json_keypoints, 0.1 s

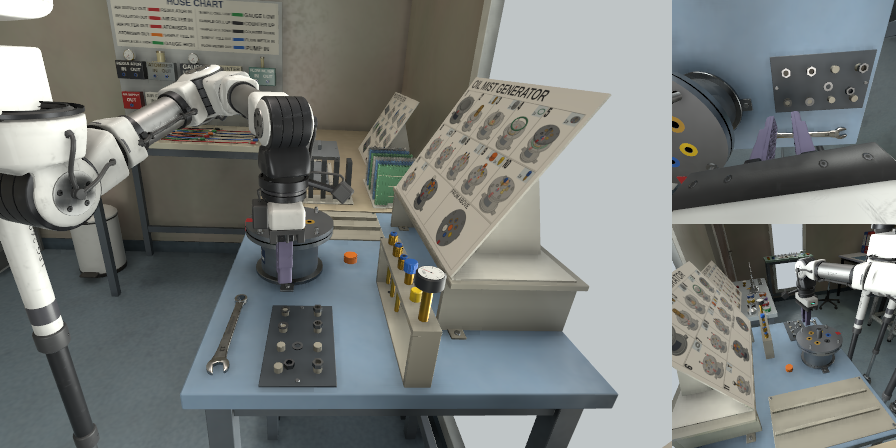R 557 -72 934, 0 1 -100, -6 -100 0, 21. Camera 485 -579 1237, 26 88 -40, 96 -26 5
{"arm": {"points": [557.7, -72.5, 1053.5, 558.5, -51.2, 933.6, 556.1, -92.6, 933.4]}}

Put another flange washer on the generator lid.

{"arm": {"points": [557.1, -78.4, 1022.5, 559.5, -57.4, 902.6, 556.0, -98.7, 902.4]}}
